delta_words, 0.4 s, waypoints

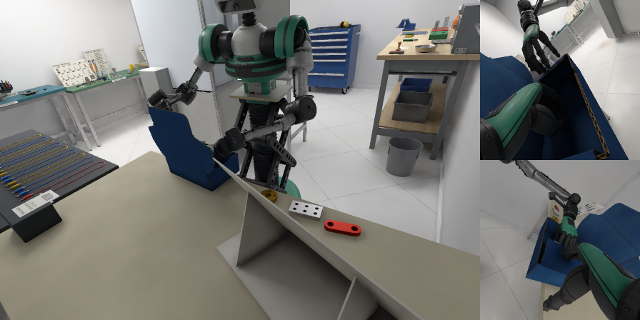R -285 443 937, 14 98 -17, 59 -21 -77, 96, tips 15 -12 123, 21 106 124, 4 107 125, -13 107 122, -28 104 102. L -185 510 816, -29 95 10, 79 30 -53, 24, tips 15 -28 124, 21 -66 125, 4 -66 125, -13 -66 121, -28 -69 109. Base. Camera 1333, -6 51 86, 99 11 0

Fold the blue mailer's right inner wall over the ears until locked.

R right 4 down 16 near 9 tipaway 3 ccw 6 tipleft 4 close 8t500511502i500491501m500493500r500493500l500495503 L right 1 down 11 away 1 tipaway 1 open 10t502510502i500499501m500500500r500500500l500500500
